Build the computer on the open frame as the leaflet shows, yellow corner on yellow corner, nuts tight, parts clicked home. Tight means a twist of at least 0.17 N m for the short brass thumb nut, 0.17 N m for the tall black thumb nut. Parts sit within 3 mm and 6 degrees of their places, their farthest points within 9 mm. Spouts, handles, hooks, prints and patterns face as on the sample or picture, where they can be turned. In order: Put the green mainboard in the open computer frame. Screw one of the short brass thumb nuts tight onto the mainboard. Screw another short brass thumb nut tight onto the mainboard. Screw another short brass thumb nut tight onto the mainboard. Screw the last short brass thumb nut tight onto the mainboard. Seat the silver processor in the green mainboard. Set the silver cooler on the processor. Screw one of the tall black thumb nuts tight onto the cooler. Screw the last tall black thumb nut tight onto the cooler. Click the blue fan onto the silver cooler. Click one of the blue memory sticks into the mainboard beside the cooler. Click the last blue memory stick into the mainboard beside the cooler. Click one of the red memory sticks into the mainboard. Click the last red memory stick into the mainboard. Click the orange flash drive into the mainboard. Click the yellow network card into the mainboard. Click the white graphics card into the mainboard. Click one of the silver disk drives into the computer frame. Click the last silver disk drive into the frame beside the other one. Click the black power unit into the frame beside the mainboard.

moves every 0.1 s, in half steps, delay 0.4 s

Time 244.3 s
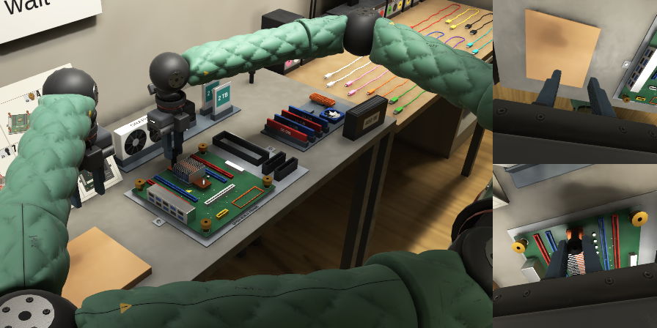C535 R458694529500600500574500568022e576631577 L427669453501600500565500576043e451615328

R504498500498606500500
R504498500500602500500
R504498500500586500500
R504498500500566500500
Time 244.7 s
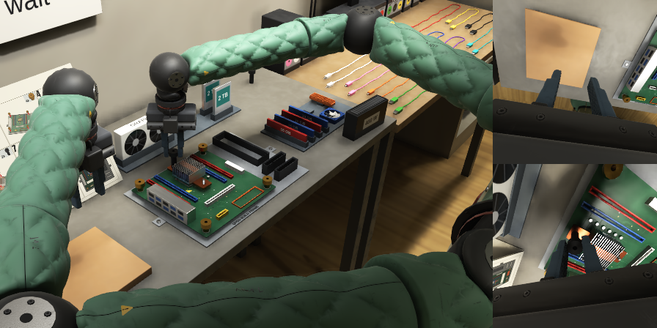C535 R458694529500600500600500493022e576630577 L427669453500600500565500576043e451615328

R504498500500536500500
hold
hold
R504498500500472500510
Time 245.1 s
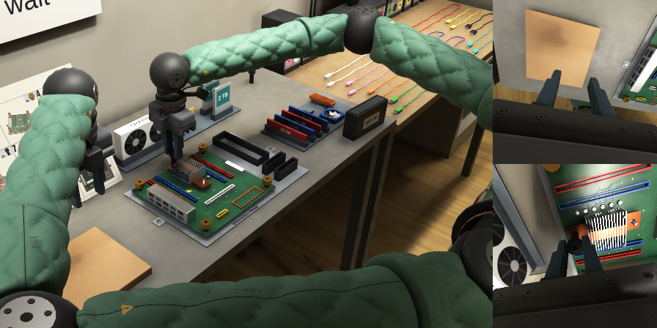C535 R458694529500600500571500430022e576630577 L427669453501600500565500576043e451615328

R504498500500440500509
R504498500500418500500e486508492
R502496500500402500500
R502496500500396500500
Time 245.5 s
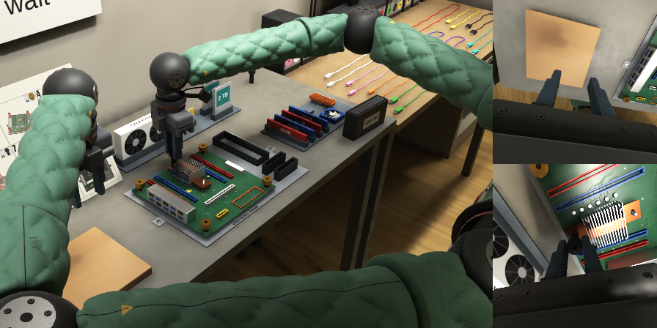C535 R458694529500600500567500425022e576630577 L427669453501600500565499576043e451615328

R504500500500394500500
R502496500500396500500
R502496500500394500500
R504498500498392500500
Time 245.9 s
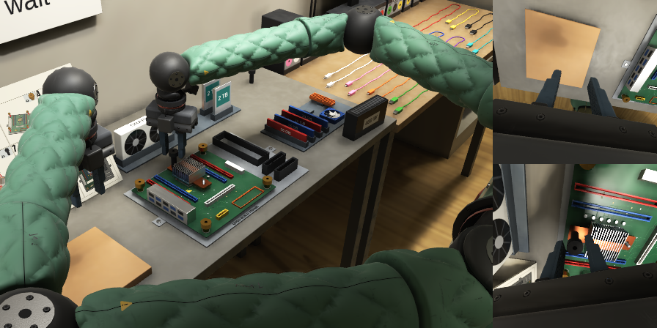C535 R458694529500600500598500482031e576629577 L427669453501600500565499576043e451614328

R504498500498394502500
R502496500500394502500e488506492 Le496504514
R502496500500392502500
R502496500500394500500
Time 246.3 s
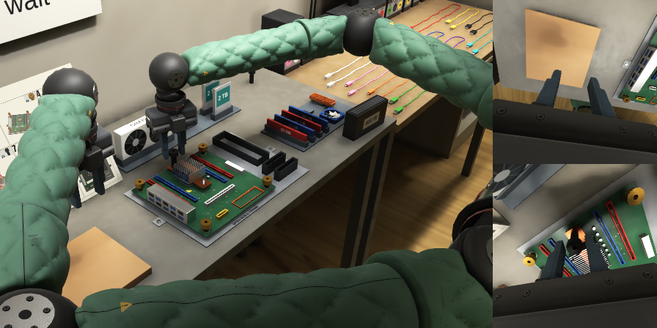C535 R458694529501600500582499558031e575631577 L427669453501600500565499576043e451614328

R504498500500396500500
R504496500500394500500
R504496500500394500500
R502496500500394502500
